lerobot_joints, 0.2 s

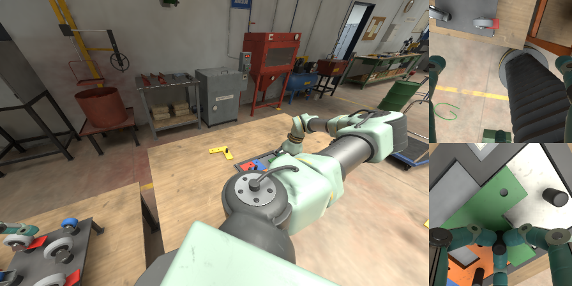R joints 79 134 -111 80 -96 73 -57, -77 -735 33, 1 -1 -100, -93 36 -2, 10, tips 0 -14 132, 11 6 132, -12 6 133. L joints 109 19 -90 99 -109 115 -47, 451 32 262, 0 0 -100, 0 -100 0, 142, tips 0 82 147, 71 -41 147, -71 -41 147. Torso joints 411. Base. Head -67 37. Camera 57 -84 580, 31 -73 -61, -92 -39 0
{"right_j1.pos": 78.6, "right_j2.pos": 133.7, "right_j3.pos": -110.9, "right_j4.pos": 80.2, "right_j5.pos": -95.8, "right_j6.pos": 72.7, "right_j7.pos": -57.5, "right_grip.pos": 7, "right_thumb_x.pos": 0.0, "right_thumb_y.pos": -14.0, "right_thumb_z.pos": 131.8, "right_index_x.pos": 10.7, "right_index_y.pos": 5.7, "right_index_z.pos": 132.3, "right_middle_x.pos": -11.5, "right_middle_y.pos": 6.3, "right_middle_z.pos": 132.6, "left_j1.pos": 108.9, "left_j2.pos": 18.5, "left_j3.pos": -89.5, "left_j4.pos": 98.6, "left_j5.pos": -109.2, "left_j6.pos": 114.7, "left_j7.pos": -47.2, "left_grip.pos": 100, "left_thumb_x.pos": 0.0, "left_thumb_y.pos": 82.0, "left_thumb_z.pos": 146.6, "left_index_x.pos": 71.1, "left_index_y.pos": -41.1, "left_index_z.pos": 146.5, "left_middle_x.pos": -71.1, "left_middle_y.pos": -41.0, "left_middle_z.pos": 146.5, "t1.pos": 411.2, "forward.pos": 0.0, "left.pos": 0.0, "turn_left.pos": 0.0, "pan.pos": -66.9, "tilt.pos": 37.1}

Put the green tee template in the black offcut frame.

{"right_j1.pos": 78.9, "right_j2.pos": 133.6, "right_j3.pos": -111.2, "right_j4.pos": 80.2, "right_j5.pos": -95.8, "right_j6.pos": 72.4, "right_j7.pos": -57.3, "right_grip.pos": 0, "right_thumb_x.pos": 0.0, "right_thumb_y.pos": 2.3, "right_thumb_z.pos": 118.4, "right_index_x.pos": -12.3, "right_index_y.pos": -6.9, "right_index_z.pos": 109.9, "right_middle_x.pos": 12.5, "right_middle_y.pos": -6.8, "right_middle_z.pos": 108.6, "left_j1.pos": 108.9, "left_j2.pos": 18.6, "left_j3.pos": -89.5, "left_j4.pos": 98.6, "left_j5.pos": -109.2, "left_j6.pos": 114.6, "left_j7.pos": -47.2, "left_grip.pos": 100, "left_thumb_x.pos": 0.0, "left_thumb_y.pos": 82.0, "left_thumb_z.pos": 146.6, "left_index_x.pos": 71.1, "left_index_y.pos": -41.1, "left_index_z.pos": 146.5, "left_middle_x.pos": -71.1, "left_middle_y.pos": -41.0, "left_middle_z.pos": 146.5, "t1.pos": 411.3, "forward.pos": 0.1, "left.pos": 0.1, "turn_left.pos": 0.0, "pan.pos": -66.9, "tilt.pos": 37.1}
